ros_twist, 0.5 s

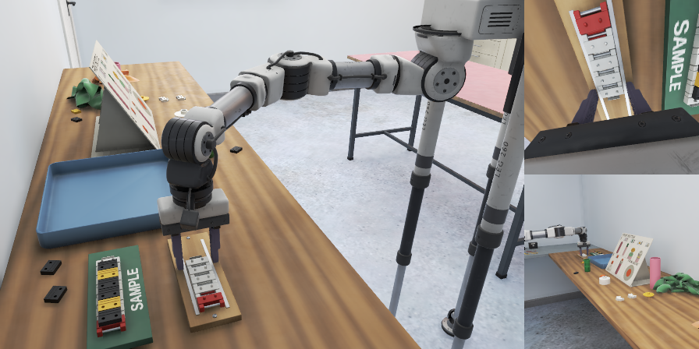R 835 276 30, 0 0 -100, 99 12 0, 51. Base. Camera 857 902 501, -19 -87 -44, -98 21 0

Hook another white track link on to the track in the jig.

twist: {linear: {x: -0.014, y: -0.029, z: 0.072}, angular: {x: 0.00, y: 0.00, z: -0.08}}
gripper: {position: 0.059}
cmd_vel: {linear: {x: 0.000, y: 0.000}, angular: {z: 0.000}}
